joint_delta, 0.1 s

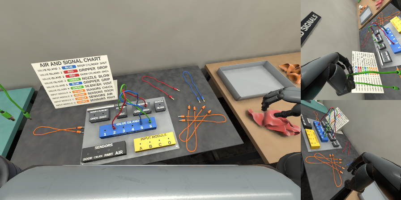R joints 55 141 -80 125 153 -43 -71, 331 -469 310, 0 0 -100, 76 65 0, 24, tips 17 26 124, 25 67 125, 6 67 125, -14 68 121. L joints 77 143 -69 114 140 -64 -65, 382 528 505, 25 23 -94, -67 74 0, 0, tips 18 -37 108, 24 -53 109, 6 -45 63, -14 -43 57. Torso joints 774. Base. Head 0 57. Camera 120 0 715, 54 0 -84, 0 -100 0

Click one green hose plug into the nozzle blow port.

R500500500500500500500501t500500500i500500500r500501500 L507500507498491492520501t500492497i500506497m500500500r500501500 B500500500
